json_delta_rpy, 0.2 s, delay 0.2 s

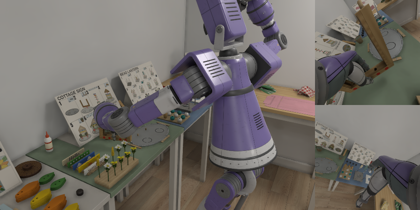R 301 -383 588, 0 0 -100, 100 0 0, 96, tips 15 -12 123, 21 106 124, 4 106 125, -13 107 122. L 529 214 73, -1 1 -100, -57 82 2, 18, tips 16 -31 125, 21 -64 127, 3 -64 127, -10 -41 66. Base. Camera -567 930 799, 67 -63 -39, -68 -73 0

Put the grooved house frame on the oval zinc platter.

{"left": {"position": {"x": 7.0, "y": -42.0, "z": 0.7}, "rotation": {"roll": 0.0, "pitch": -0.2, "yaw": 12.9}, "grip": 0.04}}
